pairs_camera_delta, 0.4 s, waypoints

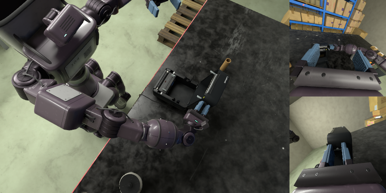R 279 44 936, 54 -83 15, 84 55 0, 23. L 88 -351 787, 50 83 -26, -85 42 -30, 94. Camera 1140, 0 -38 -93

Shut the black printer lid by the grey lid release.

R: position x=-81 y=-51 z=+10 rotation rx=-15.1 ry=+22.8 rz=-9.5 grip=-23 | L: position x=+0 y=+0 z=+0
